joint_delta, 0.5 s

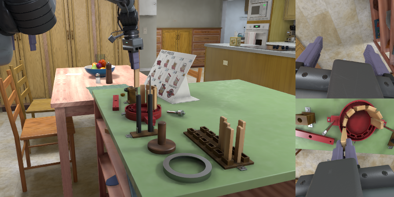R joints 120 -22 117 105 63 19 -127, 484 -416 216, 8 -9 -99, -72 -70 1, 8. L joints 156 7 -138 120 -29 43 -162, 387 63 297, 0 0 -100, 0 -100 0, 94. Torso joints 562. Base. Camera -613 -698 380, 94 19 -27, 20 -98 0

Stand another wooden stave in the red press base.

R429511535491457425500492 B500500500
